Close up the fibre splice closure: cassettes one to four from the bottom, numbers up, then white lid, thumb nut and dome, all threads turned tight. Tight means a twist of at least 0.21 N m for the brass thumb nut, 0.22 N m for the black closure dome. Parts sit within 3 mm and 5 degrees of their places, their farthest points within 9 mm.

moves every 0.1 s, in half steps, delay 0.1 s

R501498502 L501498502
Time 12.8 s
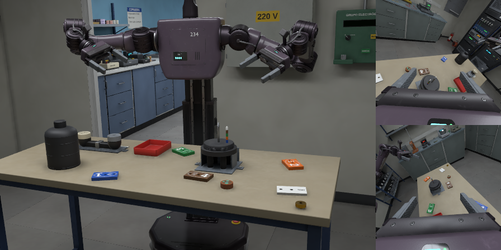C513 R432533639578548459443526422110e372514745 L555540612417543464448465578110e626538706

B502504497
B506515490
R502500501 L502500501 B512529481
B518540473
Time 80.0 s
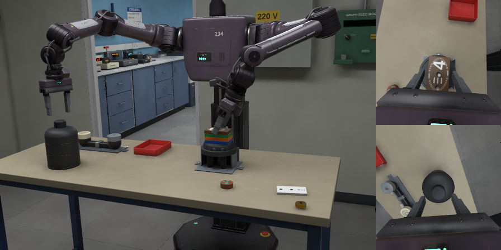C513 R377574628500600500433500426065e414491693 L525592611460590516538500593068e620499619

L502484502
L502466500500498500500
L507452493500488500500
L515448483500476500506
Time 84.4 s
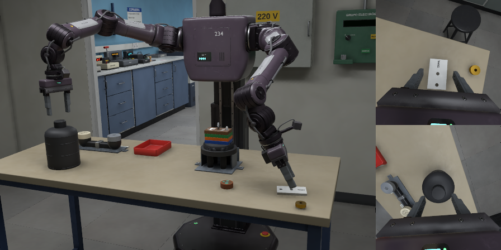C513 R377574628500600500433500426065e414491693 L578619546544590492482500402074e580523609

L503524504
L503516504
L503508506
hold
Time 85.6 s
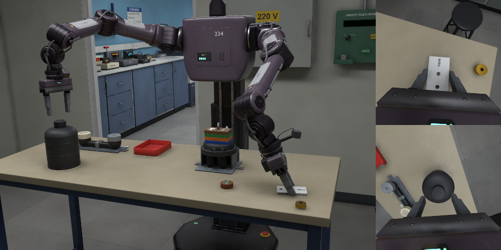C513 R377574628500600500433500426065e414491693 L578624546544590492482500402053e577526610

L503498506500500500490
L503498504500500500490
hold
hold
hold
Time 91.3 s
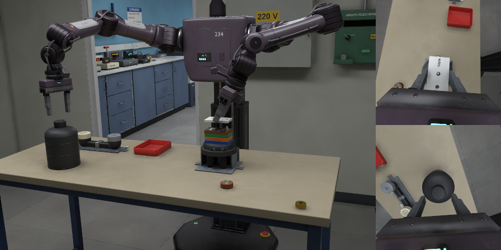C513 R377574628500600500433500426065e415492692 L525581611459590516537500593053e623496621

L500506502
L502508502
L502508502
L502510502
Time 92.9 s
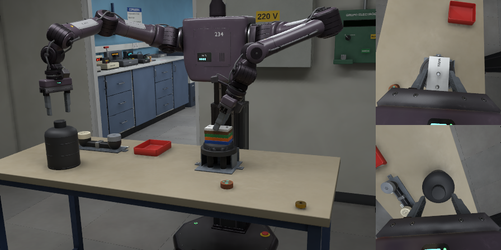C513 R377574628500600500433500426065e415492693 L525588611458590516537501593053e622499620

hold
hold
hold
hold
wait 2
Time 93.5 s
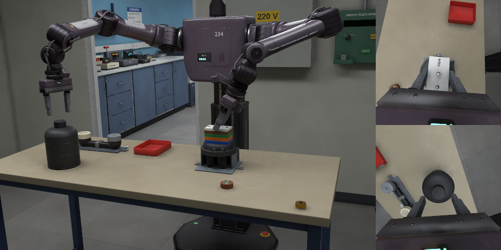C513 R377574628500600500433500426065e415492692 L525589611458590516537501593068e622499620

hold
hold
L500484502
L502468500500500500482
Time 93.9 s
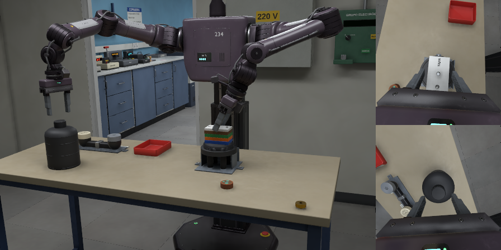C513 R377574628500600500433500426065e415492692 L525588611458590516537501593068e623499620

L509456484500490500500
L520456464500478500500
L534474439500464500500
L546494415500452498500e521504515
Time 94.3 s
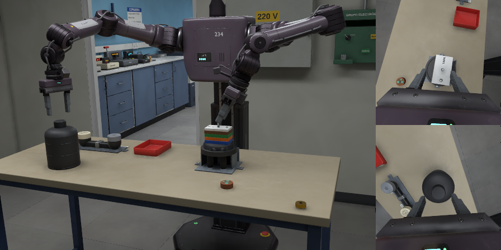C513 R377574628500600500433500426065e415492693 L531580601456590507517501599050e628498624

L552512402502444498500e518504511
L555522397500440498500
L557528397500440498500
L557528398500440498500
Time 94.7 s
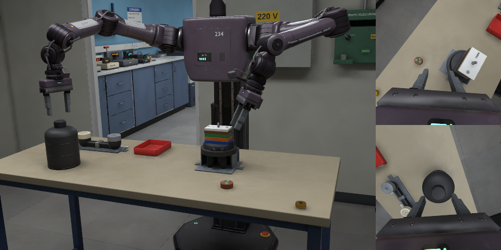C513 R377574628500600500433500426065e415491692 L541584580458590491478500597050e631500626

L556528401500440498500
L556530401500440498500
L558530400500440498500
L558528400500440498500
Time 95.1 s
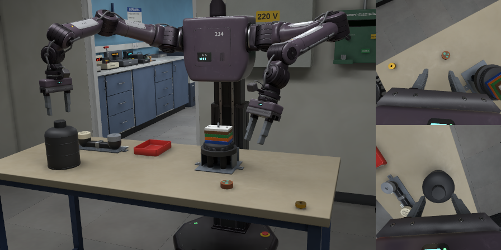C513 R377574628500600500433500426065e415491693 L554591558468591474436500577050e629503624

L556528401500440498500e456504469
L556530403500440498500
L557526407500442500500
L554526413502446500500
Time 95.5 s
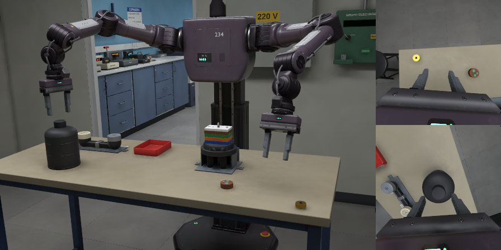C513 R377574628500600500433500426065e415492693 L566598536483592463409500541050e620506618

L544524425502454500500
L534524441500462500500
L528528454500468498500
L522530464500474498500
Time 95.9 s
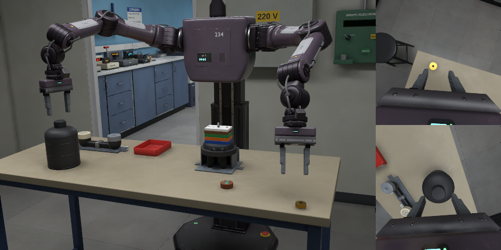C513 R377574628500600500433500426065e414492693 L575604521495592461401500511050e608511612

L515530479500484500500
L507526493
L504514499498498500500
hold
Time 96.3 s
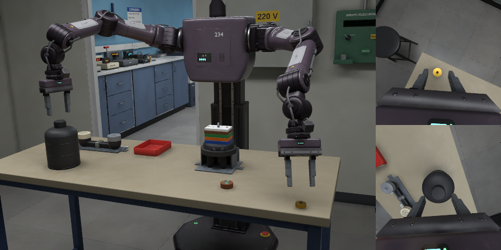C513 R377574628500600500433500426065e414492693 L577610517498592461400499503050e602516610

hold
hold
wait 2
L499498504
hold
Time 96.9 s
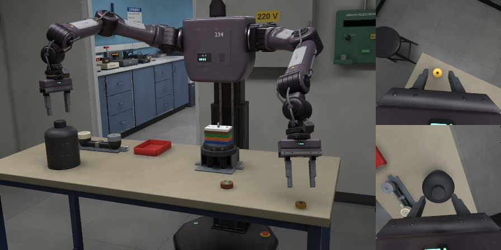C513 R377574628500600500433500426065e414492693 L577610517498592461400500503050e602516610

hold
hold
L501510504
L501522504
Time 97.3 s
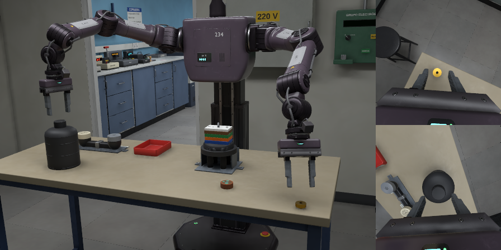C513 R377574628500600500433500426065e414492693 L577610518498592461400500503050e602516610

L503536504
L503542504
L503540504
L501530504
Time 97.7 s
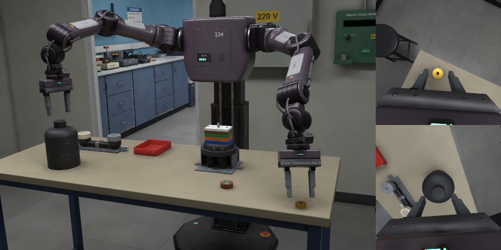C513 R377574628500600500433500426065e414492693 L577619518498592461400500503050e599522610

L501522504
L501514504
L501506504
hold
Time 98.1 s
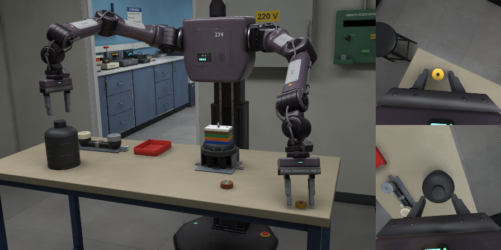C513 R377574628500600500433500426065e414492693 L577623518498592461400500503050e597524610

hold
L501496504500500500460
L501496504500500500460
L501498504500500500460
L503498504500500500460
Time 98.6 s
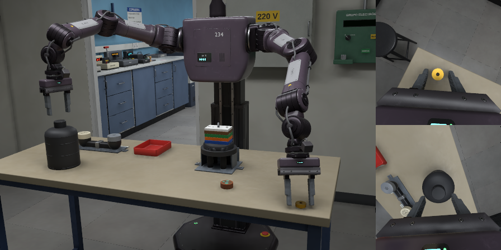C513 R377574628500600500433500426065e414492693 L577623518498592461400500503041e597524610

L503498504500500500466
hold
hold
hold
L499482508
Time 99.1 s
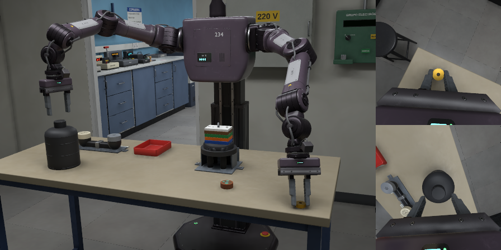C513 R377574628500600500433500426065e414492693 L577623518498592461400500503026e597525610

L496468513
L485458531
L473454556500498500500
L461450576500496500500e544456510
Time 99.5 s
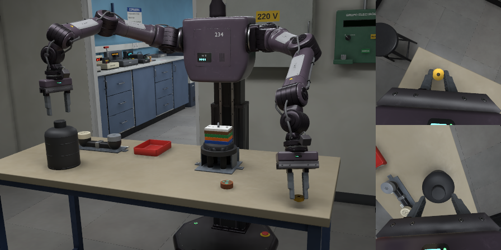C513 R377574628500600500433500426065e414492693 L574615524499592461400500503026e606517612

L453450590500496500500
L450450596502496500500
L446450599502496500500
L446448599500496500500
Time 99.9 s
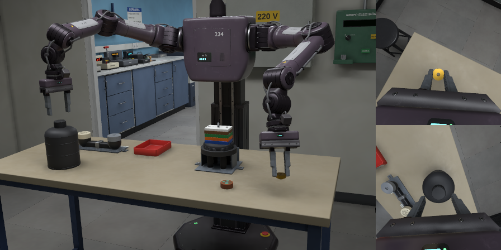C513 R377574628500600500433500426065e414491693 L564606542500592461400500500026e616509615

L446448599500494500500
L447450601502494500500
L445448601502496500500e478474492
L445448601502496500500e467472487
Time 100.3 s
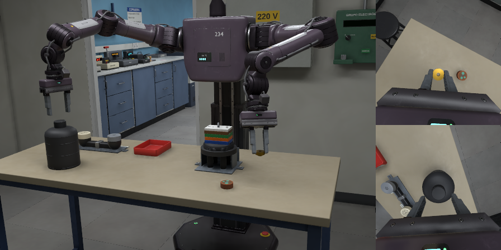C513 R377574628500600500433500426065e414491693 L552594563501592460400500497026e616505616

L445450601502494500500e453452486
L445452601e433428487
L445454603500496500500e420410496
L447460603502494500500e409414502
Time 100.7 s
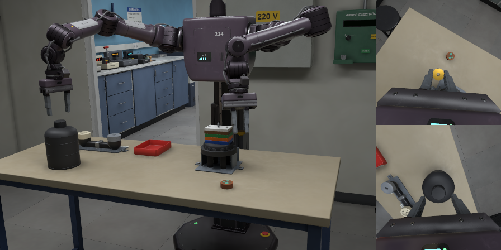C513 R377574628500600500433500426065e414491693 L540583585502592460400499494026e604490614

L449466600502494500500e401414513
L455480589502496500500e405432517
L464496573502496500500e422468510
L476510549
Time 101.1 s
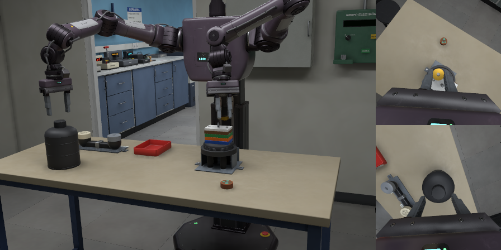C513 R377574628500600500433500426065e414491693 L528578606504592461400500490026e585476617

L488518526
L498512511500500500500
L501502504
hold
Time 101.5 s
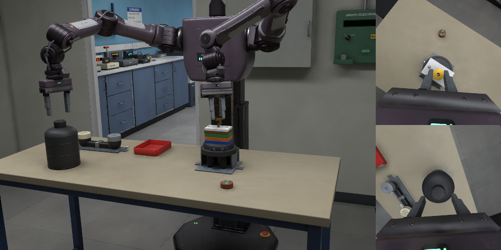C513 R377574628500600500433500426065e415491692 L526580611504592461401500489026e581477616

R503498504
hold
hold
L504500499
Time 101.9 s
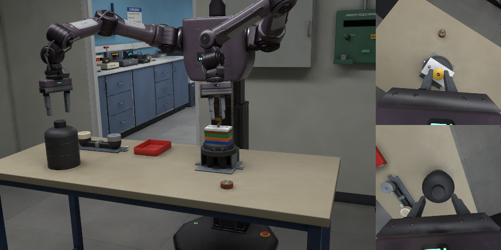C513 R377574628500600500433500426065e415491692 L526580611504592461401500489026e581477616

hold
L504500499
hold
hold
hold
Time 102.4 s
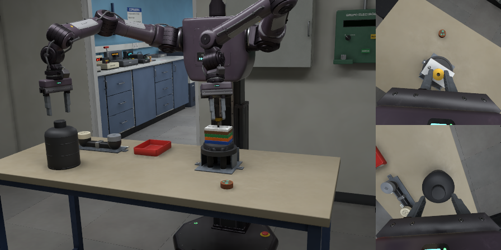C513 R377574628500600500433500426065e415491692 L526580610504592461401500489026e581477616

hold
L502502502
L502504502
L502508502
L502510502
L502510502
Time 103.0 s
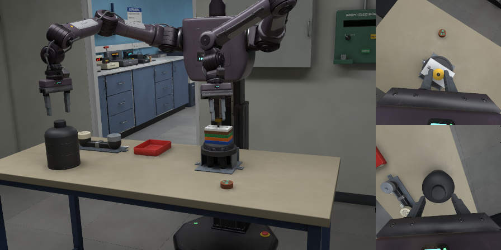C513 R377574628500600500433500426065e415491692 L526582610504592461401500489026e580478616

L502510502
L502510502
L504510501
L502508502
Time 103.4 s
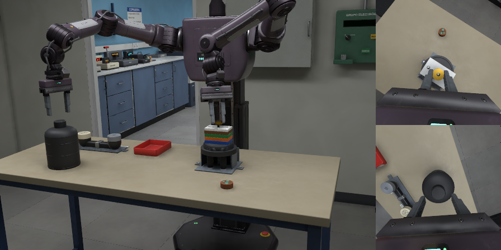C513 R377574628500600500433500426065e415491693 L526584610504592461401500489026e579480615

L503504504
L502498502
hold
hold
hold
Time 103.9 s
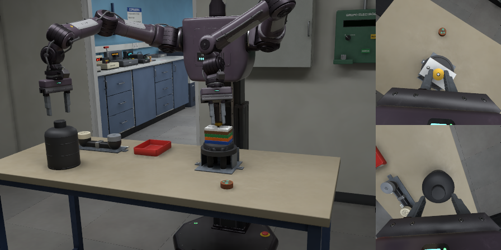C513 R377574628500600500433500426065e415491692 L526585610504592461401500489026e579480615

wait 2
L503498504500514500500
L503498504500532500500
L503498504500544500500
L503498504500550500500
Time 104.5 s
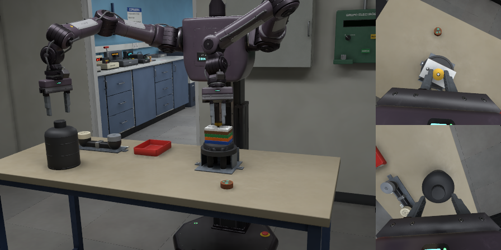C513 R377575628500600500433500426065e415491693 L526585610496592461400500510026e585480615

L503498504500552500500
L501498504500554500500e562504505
L501498504502554500500
L501498504500554500500e574534503
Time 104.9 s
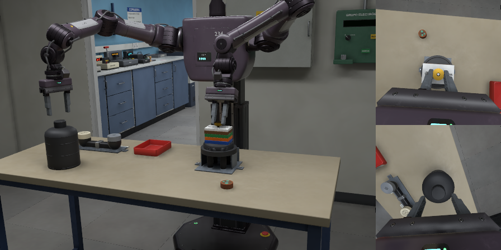C513 R377574628500600500433500426065e414491693 L525585610481592466412500548026e599481616

L501498504500554500500e576548503
L501498504500554500500e570546508
L501498504500554500500
L501498504500554500500
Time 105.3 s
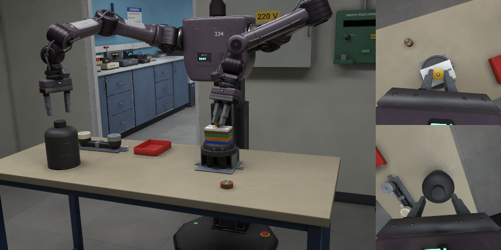C513 R377574628500600500433500426065e414491693 L525585610469592476439500579026e614490618

L501498504500554500500e541530511
L501498504500554500500
L503498504500556500500
L503498504500554500500
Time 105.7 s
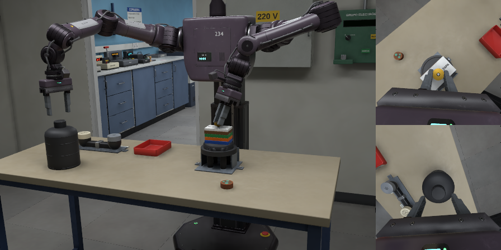C513 R377574628500600500433500426065e415491692 L525585611462592491477500597026e621494621

L503498506500554500500
L503498506500552500517
L503498506500546500500
L503498504500536500500
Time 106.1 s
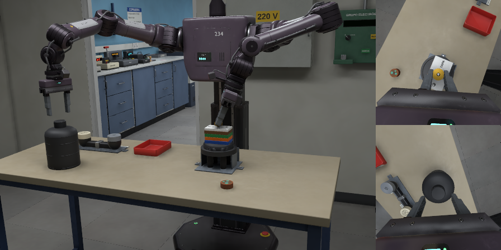C513 R377575628500600500433500426065e414491693 L525585611461592506515500599026e621494621

L503498504500520500500
hold
hold
L502500500500500500500
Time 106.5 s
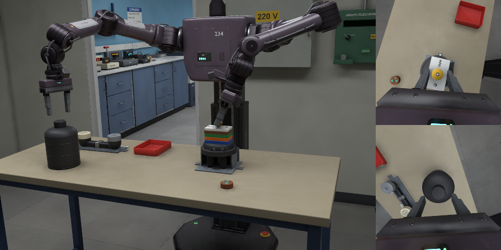C513 R377574628500600500433500426065e414491693 L525585611462592510524500597043e621494620

hold
hold
hold
hold
L502498502500476500500
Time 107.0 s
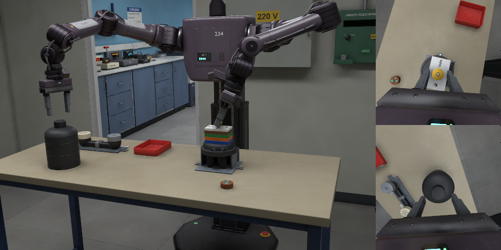C513 R377574628500600500433500426065e415491692 L525585611462592510524500597043e620494620

L502498500500452498500
L502498500499434496500e493496497
L502498500499422494500
L502500502501416492500
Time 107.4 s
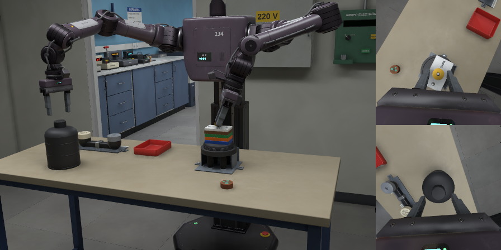C513 R377574628500600500433500426065e415491692 L525585611463593495485500599043e620494620

L502500502505414491500
L502500500506416491500e426478474
L504500499508416490500
L504500501511414492500
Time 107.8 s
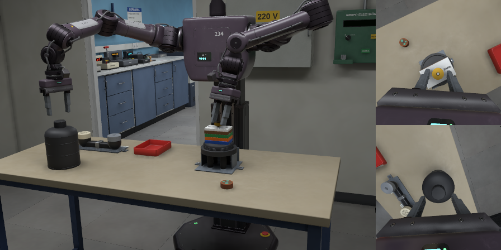C513 R377575628500600500433500426065e415492692 L525585610479596479429500570043e606490615

L503500504511414494500
L504500501513416496500e443500488
L504500501514416498500e453486496
L505500503514416500500e462482501
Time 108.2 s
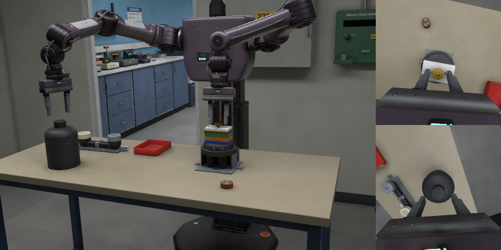C513 R377574628500600500433500426065e415491692 L526585611499598482400500505043e593488612

L505500503514416502500e470480503
L502500502513416504500
L502500502511416506500e499512496
L504500501509416506500
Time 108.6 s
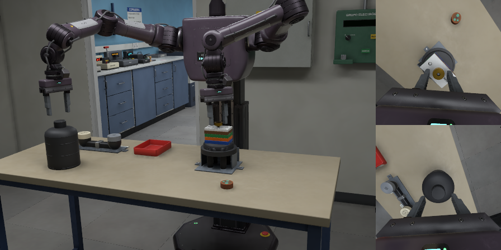C513 R377574628500600500433500426065e414491693 L526585611505600492413500451043e591487612

L502500502505416507500e510506498
L502500502505416507500e509498503
L502498502503416508493
L502498502501416506500
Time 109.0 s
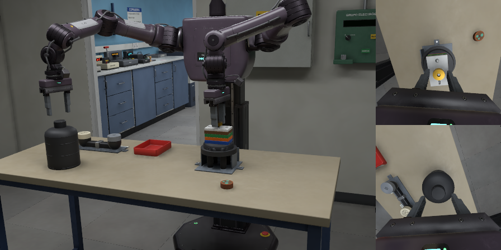C513 R377575628500600500433500426065e415492693 L526586611502600499460500408043e594489612

L502500502501416504500e506512497
L502500502500416500500
L502498502500416500500e492498499
L502500502500416500500e496494501
